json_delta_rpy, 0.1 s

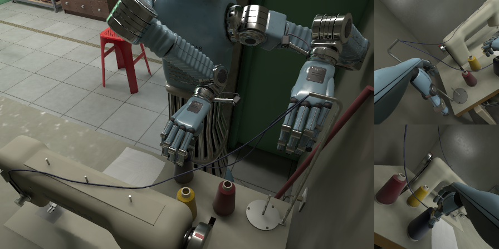R 399 135 116, 24 -5 -97, 97 -4 24, 64, tips 16 48 128, 25 129 128, 6 128 127, -11 129 122, -27 132 106. L 337 380 260, 0 0 -100, -100 0 0, 108, tips 16 -23 126, 25 -155 127, 6 -155 127, -11 -156 122, -28 -156 103. Camera 861 355 701, -67 -31 -68, -43 90 1

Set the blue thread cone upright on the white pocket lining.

{"right": {"position": {"x": 0.3, "y": -0.8, "z": -12.3}, "grip": 0.52, "thumb": {"thumb_x": 0.0, "thumb_y": 1.1, "thumb_z": 0.0}, "index": {"index_x": 0.0, "index_y": -1.9, "index_z": 0.0}, "middle": {"middle_x": 0.0, "middle_y": -1.6, "middle_z": 0.0}, "ring": {"ring_x": 0.0, "ring_y": -1.7, "ring_z": 0.0}, "little": {"little_x": 0.0, "little_y": -2.1, "little_z": 0.0}}}
